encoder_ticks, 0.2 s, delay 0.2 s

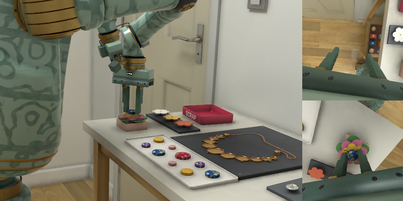R joints 111 -6 -117 94 -99 73 -147, 397 74 58, -1 0 -100, -66 75 0, 27. L joints 59 68 -51 128 -152 109 10, 457 316 115, 31 3 -95, -13 -99 -7, 66. Torso joints 274. Base. Camera -142 -1110 386, 44 87 -23, 90 -44 4
3312,1981,719,3112,917,2877,371,27,2719,2820,1471,3499,322,3283,2158,66,274,0,0,2048

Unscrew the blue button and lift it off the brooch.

3326,1976,711,3115,930,2866,127,21,2718,2821,1471,3499,322,3282,2158,66,274,0,0,2048
